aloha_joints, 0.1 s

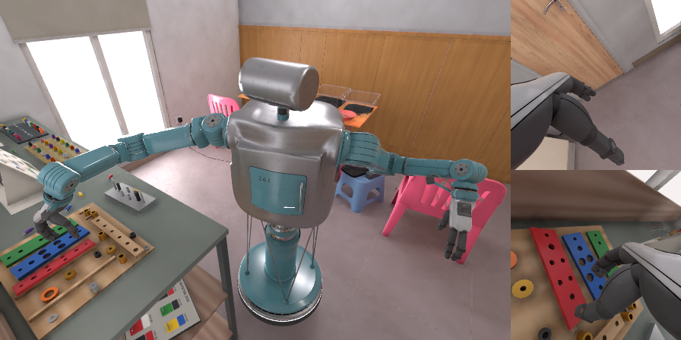R joints 74 68 -50 82 49 -98 81, 528 -566 92, -3 14 -99, 23 -96 -14, 64, tips 15 8 124, 24 87 126, 6 86 126. L joints -42 19 88 124 90 -88 -37, 145 540 50, 0 0 -100, -100 0 0, 96, tips 15 12 123, 21 -106 124, 4 -106 125. Torso joints 217. Base. Camera 832 165 676, -78 -28 -56, -33 94 -1
[-0.736, 0.323, 1.539, 2.165, 1.566, -1.528, -0.653, 1.00, 0.015, 0.012, 0.123, 0.021, -0.106, 0.124, 0.004, -0.106, 0.125, 1.292, 1.186, -0.874, 1.432, 0.848, -1.718, 1.405, 0.66, 0.015, 0.008, 0.124, 0.024, 0.087, 0.126, 0.006, 0.086, 0.126, 0.217, 0.000, 0.000, 0.000]

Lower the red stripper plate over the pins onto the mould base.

[-0.736, 0.323, 1.539, 2.166, 1.566, -1.528, -0.653, 1.00, 0.015, 0.012, 0.123, 0.021, -0.106, 0.124, 0.004, -0.106, 0.125, 1.345, 1.072, -0.882, 1.279, 0.770, -1.782, 1.495, 0.66, 0.015, 0.007, 0.124, 0.023, 0.086, 0.126, 0.006, 0.086, 0.126, 0.217, 0.000, 0.000, 0.000]
